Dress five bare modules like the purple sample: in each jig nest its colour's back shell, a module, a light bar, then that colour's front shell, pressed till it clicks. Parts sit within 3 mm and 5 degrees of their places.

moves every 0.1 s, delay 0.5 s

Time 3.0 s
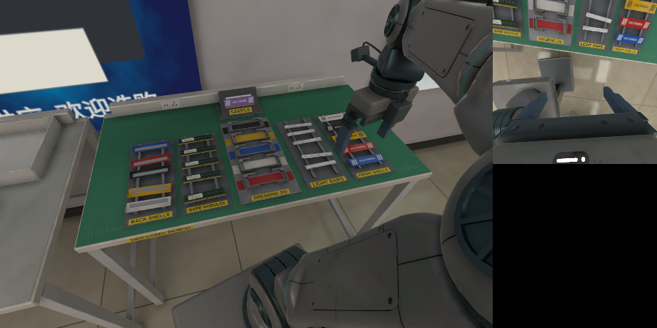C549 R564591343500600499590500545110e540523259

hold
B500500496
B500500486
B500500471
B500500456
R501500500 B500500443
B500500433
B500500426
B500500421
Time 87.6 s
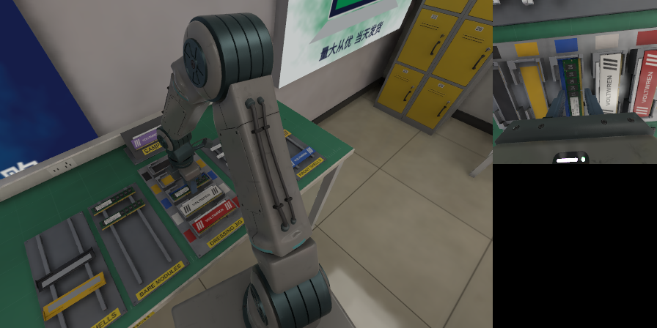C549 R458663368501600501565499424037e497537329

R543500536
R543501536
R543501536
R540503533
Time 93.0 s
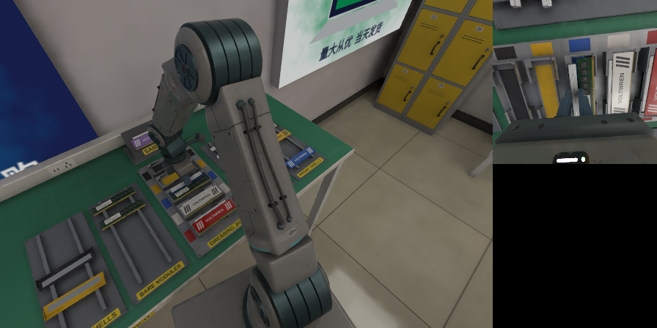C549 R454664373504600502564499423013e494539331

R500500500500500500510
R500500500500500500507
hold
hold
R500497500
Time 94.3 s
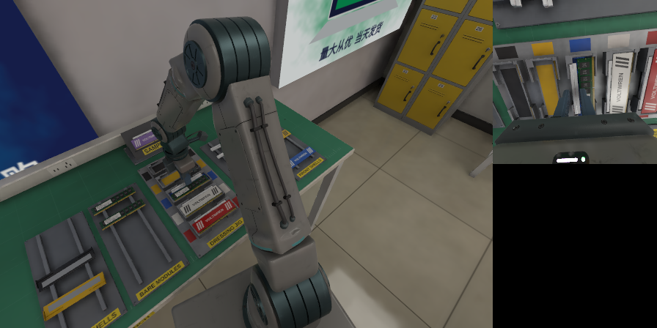C549 R454661373502600501564499423020e497538331

R558500518
R557500517
R557500517
R557500517
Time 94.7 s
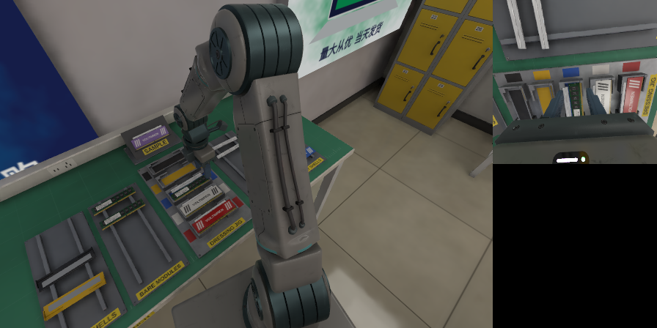C549 R471655378502600501564499423044e507534328

R558500517
R557500517e528505505
R557500518
R557500518
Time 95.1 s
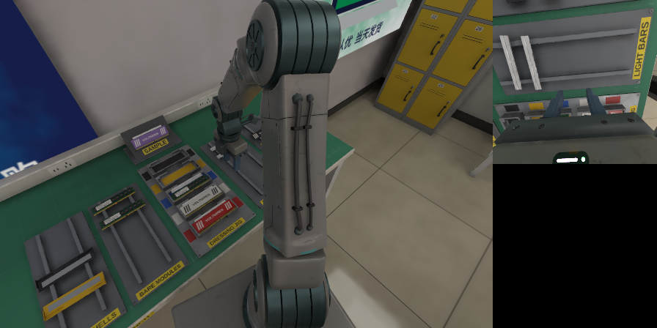C549 R494655385501600500564499423044e518533328

R557500517
R556501516
R554505516
R545509514
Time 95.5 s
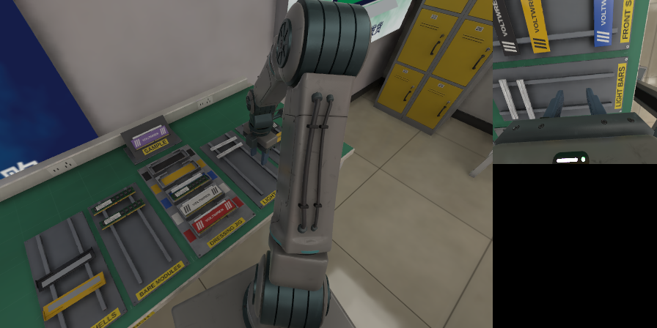C549 R517655391501600500564499423044e528534330

R531513509
R517512504
R506507502
R501502501
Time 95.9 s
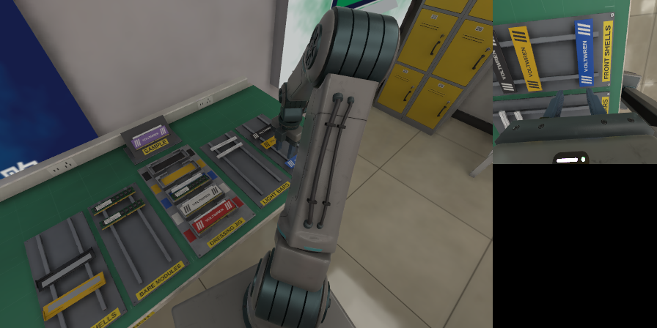C549 R540655398502600500564499423044e538538333

hold
hold
R500506499
R500513499e506506505
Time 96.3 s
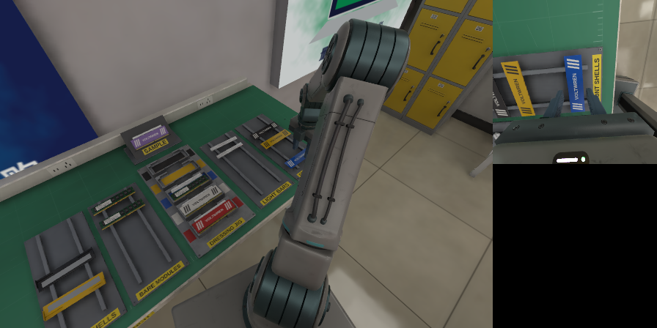C549 R554660402502600499564499423044e545542337

R500515499
R500512500
R500506500
hold
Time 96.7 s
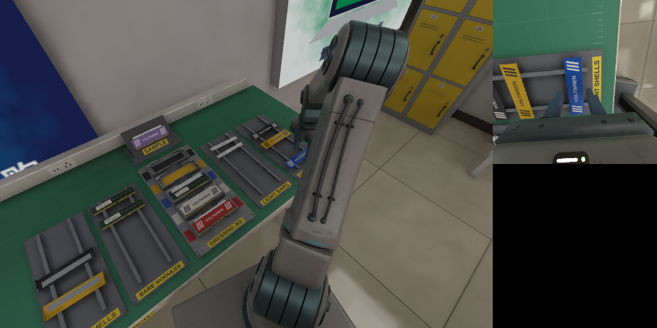C549 R554661402502600500564499423044e545543337

R500501500
R500500500500500500481
hold
hold
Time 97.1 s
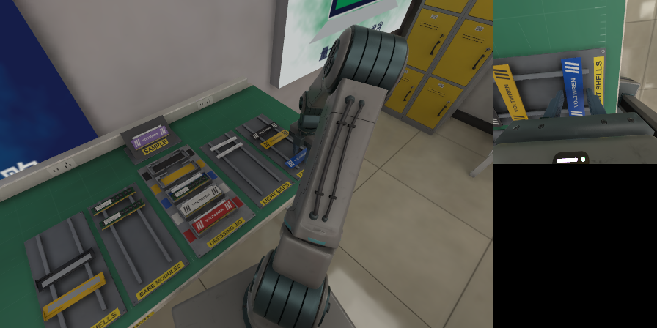C549 R554665402502600500564498424044e547545339

hold
R500496500
R500489500
R494480497
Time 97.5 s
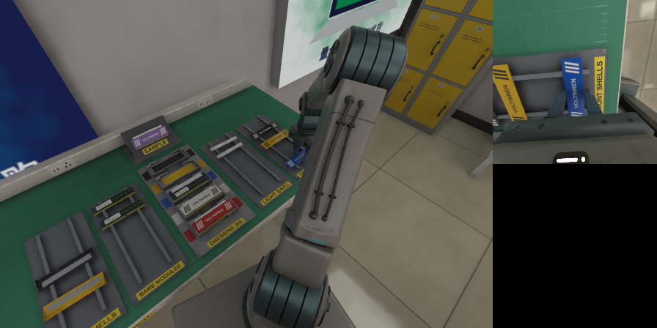C549 R554666402502600500564498424034e547545339

R483475493
R467477488
R454485485
R446493482
R444498481
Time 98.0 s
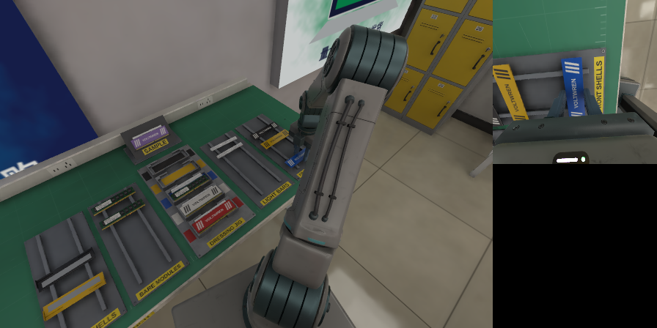C549 R554664402502600500564498424034e547545338

R443499480
R443500481
R443500480e479494494
R444500481
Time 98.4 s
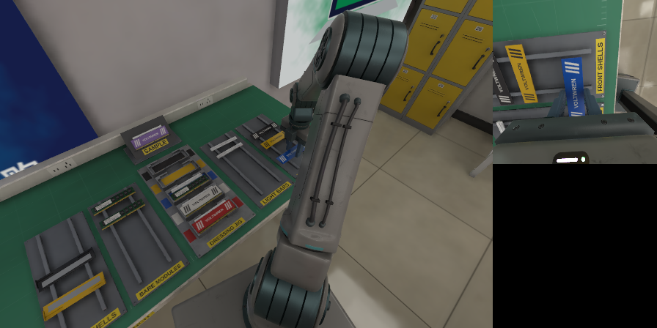C549 R543656398502600500564499423034e540538333

R445499481
R444500480
R443500480
R444500480
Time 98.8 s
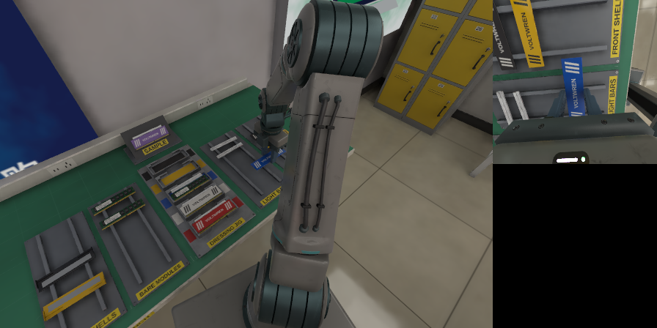C549 R520655391502600500564499423034e528534329

R444500481
R444500481
R445502481
R448505482e477507503
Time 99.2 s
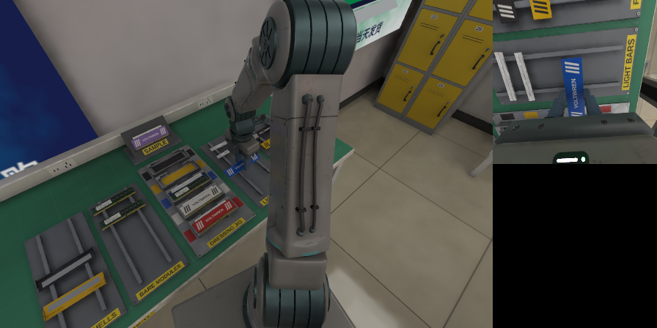C549 R498655383502600500564499423034e519532327

R457510485
R471515490
R484513494
R494507498
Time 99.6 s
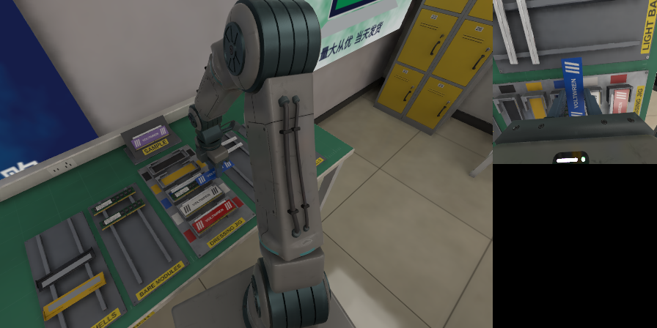C549 R475655376502600500564499423034e509532326

hold
hold
hold
R501504500
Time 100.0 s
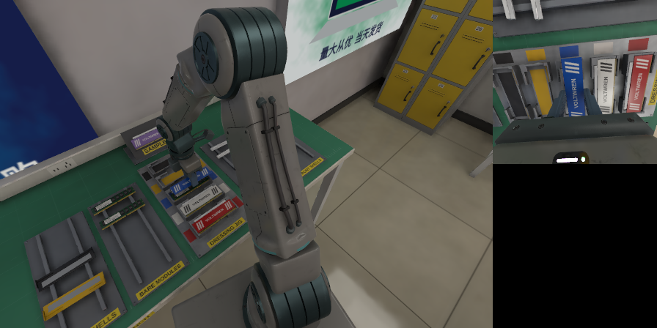C549 R458659370502600501564499423034e500535327

R501507500
R500507500
R500503500
R500502500
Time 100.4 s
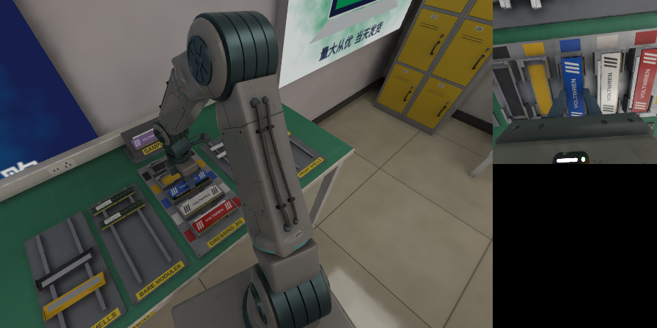C549 R456661369502600501564499423034e498536328

R500503500
hold
hold
hold
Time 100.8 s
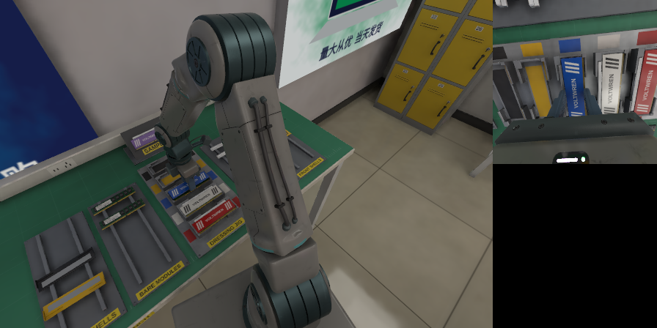C549 R457663369502600500564499423034e498537329

R500500500500500500510
R500500500500500500507
R500501500
hold
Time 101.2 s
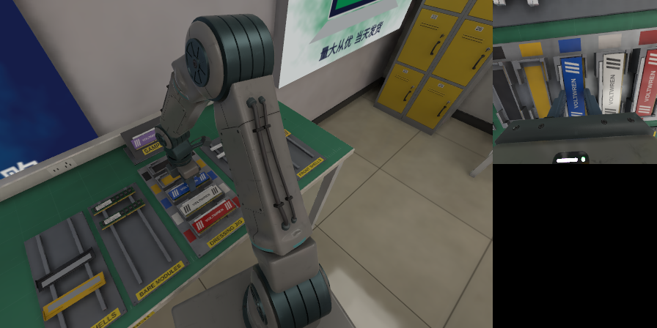C549 R457664369502600501564499423034e497537330

R500499500
R500496500
R500495500
R500496500
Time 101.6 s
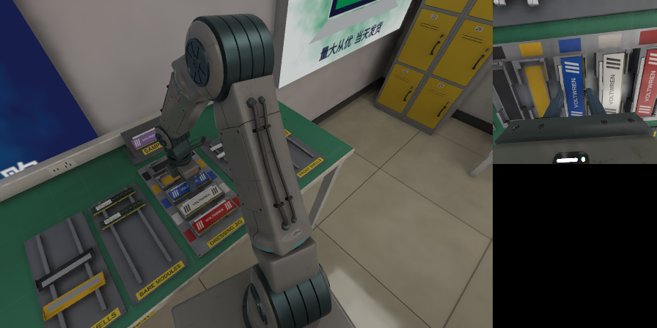C549 R457664369502600501564500423041e497537330

R500498500
hold
R500500500500500500473
R500500500
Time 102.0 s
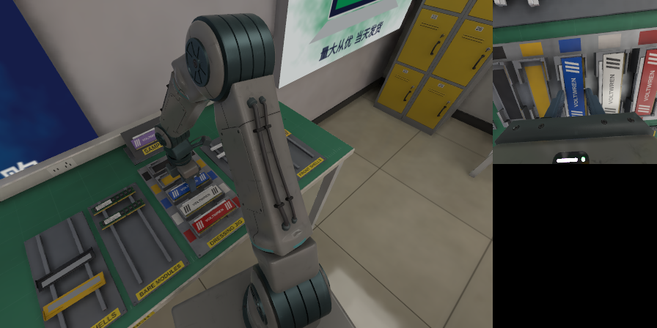C549 R457663369502600501564499423041e497537330

hold
hold
hold
R501503500
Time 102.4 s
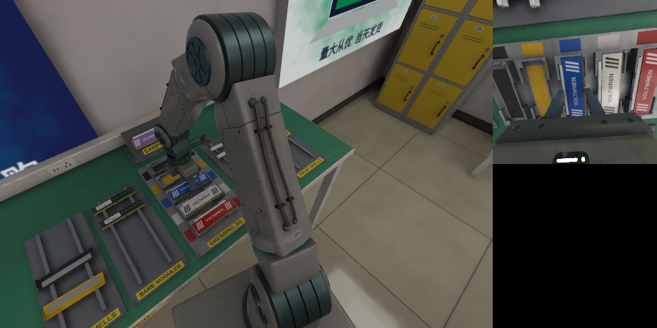C549 R457662369502600501564500423023e498537329

R501507500
R500510500
R500510500
R500511500
R500512500
hold
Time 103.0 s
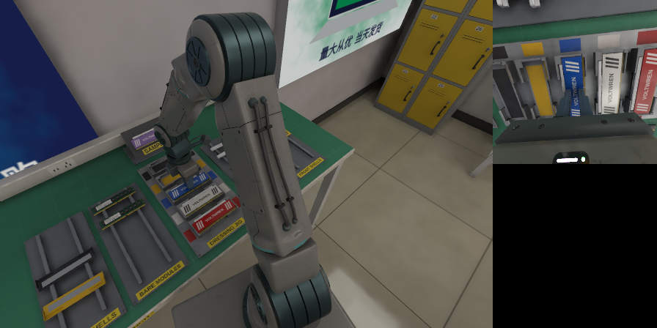C549 R457662369502600501564500423014e498537329

hold
R500500500
R498489498
R492480489
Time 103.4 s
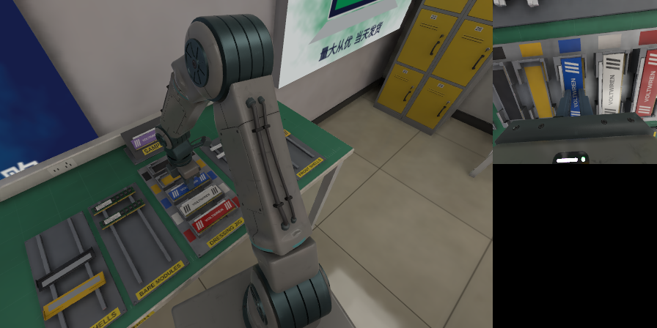C549 R456664370501600501564500423014e497538330

R485476478500500500530
R476483466500501500500
R470491459
R467497453e486495482
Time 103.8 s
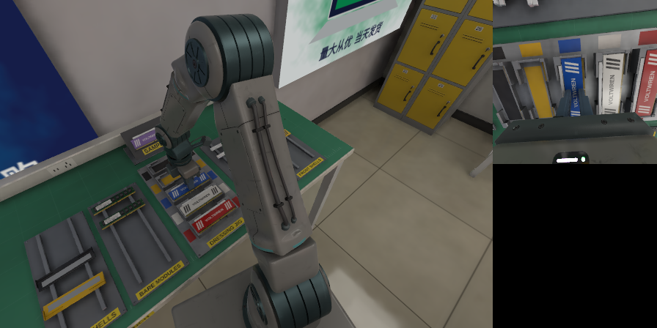C549 R457663369502600500564499423014e497537330

R467499452500501500500e485497485
R467500453
R467500454
R467500453
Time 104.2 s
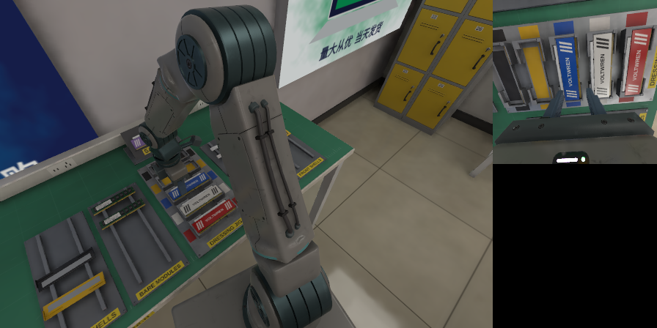C549 R450656360501600501564500423044e497533322

R467500453500501500500
R467500453
R467500453499501501500
R467500454499501501500
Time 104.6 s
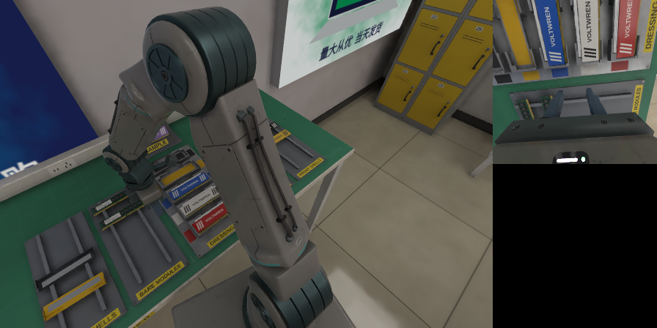C549 R436655341502600501563500422044e490532315

R467500454
R467500453500501500500e478509486
R467501453
R469503456
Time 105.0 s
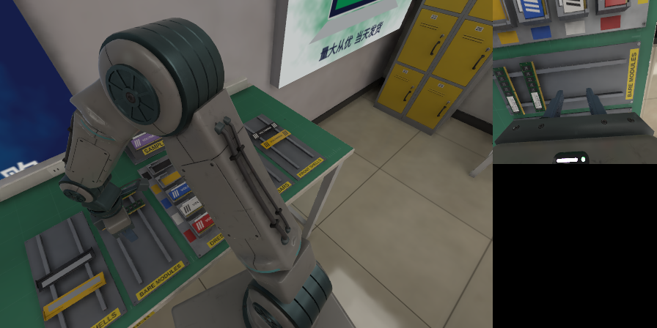C549 R423655322502600502562500422044e482532309

R471506460500501500500
R479511470
R487514482500501501500
R494510492
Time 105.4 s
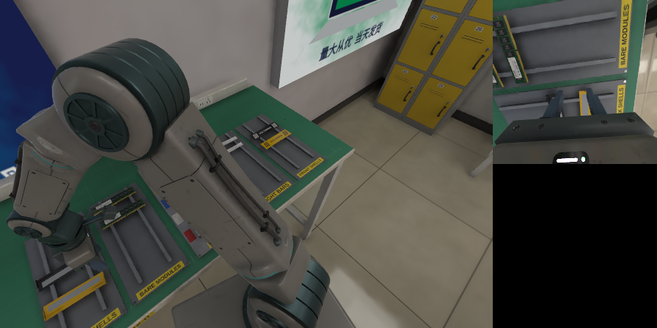C549 R410655304501600501561500421044e474535302

hold
R500500500
hold
hold
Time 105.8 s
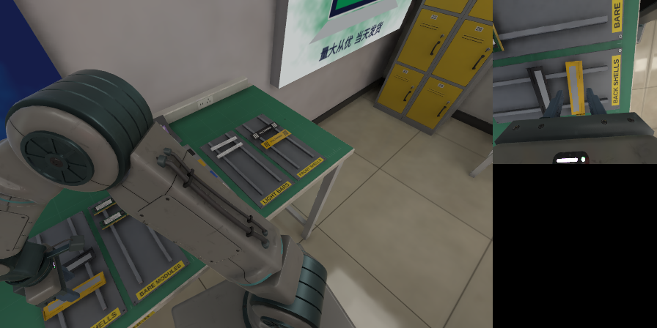C549 R399658290501600502560501420044e464540296

hold
R500507500
R500513500
R501516500
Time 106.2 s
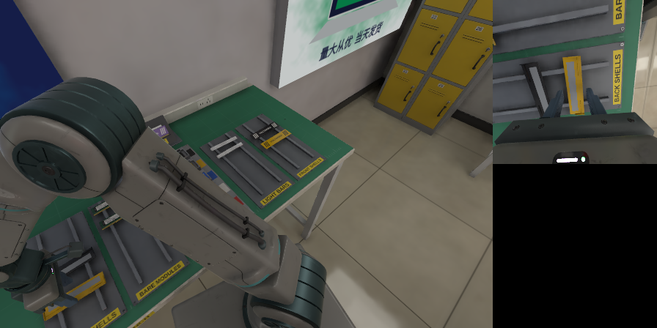C549 R398660288500600502560501420044e462541295

R500512500
hold
R500503500500500500481
hold
hold
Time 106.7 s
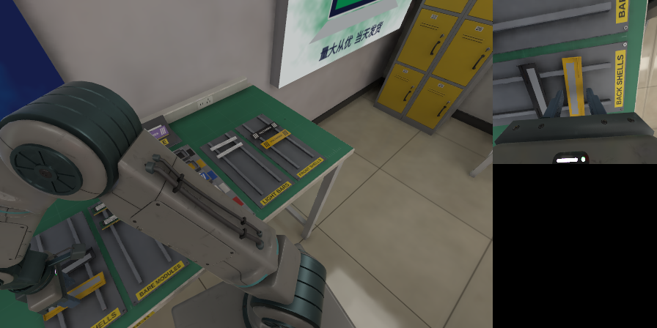C549 R398663288500600502560501420044e461542295

hold
R500499500
R500492500
R501484502500499500500
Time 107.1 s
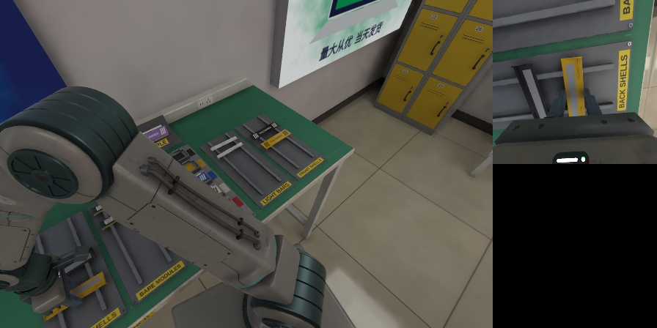C549 R398666288500600502560501420034e459544296

R505477510500491500500
R510475520500481500500
R516480534500468500500e524488526
R521487544500459500500e525491533
R524495550501454500500e525495535
R524498550501453500500
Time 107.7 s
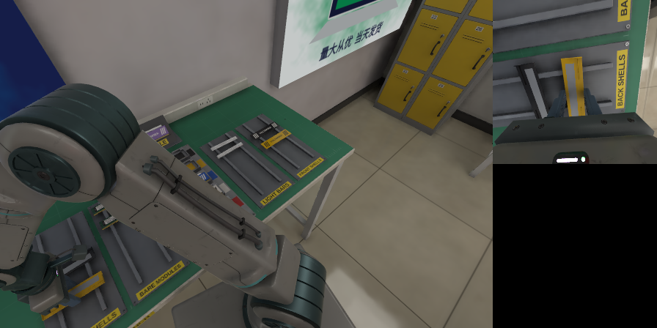C549 R398663289500600502560501420034e461542295

R524500549501453500500
R524500550500453499500
R524500551500453499500
R525500551500453500500
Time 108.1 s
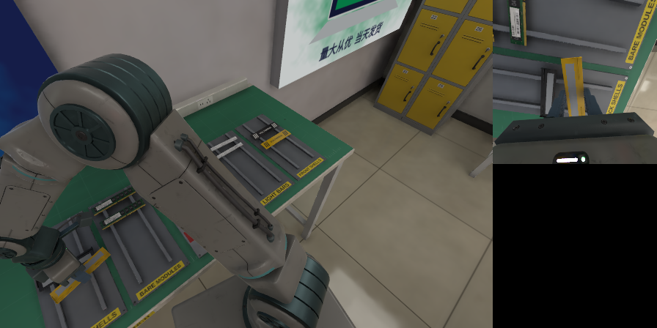C549 R404656300500600502586501449034e470538304

R525499550501452500500e530507534
R525499550501452500500
R524500550501453499500
R524500550500453499500
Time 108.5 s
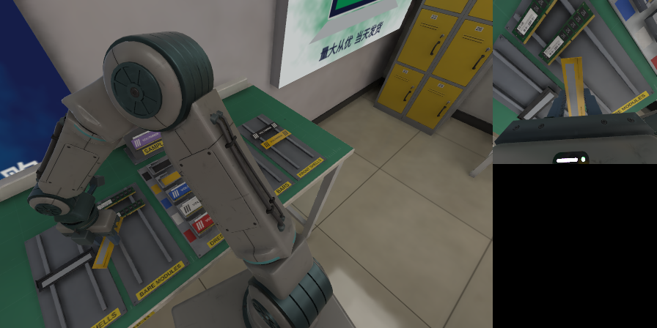C549 R414655320499600502599500511034e480537317

R524500550500453499500
R525500550500453500500e534518531
R525500550501453500500e534520530
R525500549501452499500e532523528
